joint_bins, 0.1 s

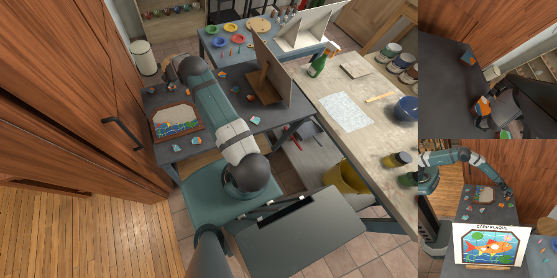R joints -5 71 64 7 -17, 785 70 18, 6 -17 -98, 95 32 0, 26, tips 15 17 125, 15 74 125, 6 43 69. Torso joints 727. Base. Camera -3 149 817, 40 -17 -90, -40 -92 0

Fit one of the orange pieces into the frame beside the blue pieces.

127 121 137 128 129 31 128 128 128 128 128 128 128 128 128 128 128 128 128
